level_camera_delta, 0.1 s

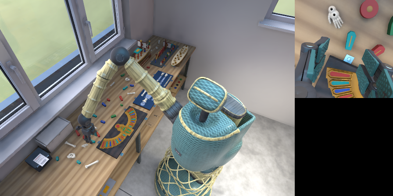R -405 1269 766, 0 100 -1, 32 1 95, 60. Base. Camera 1348, 1 73 68, 100 -1 0

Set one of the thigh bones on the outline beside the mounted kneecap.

R500500501500500500500 B500500518
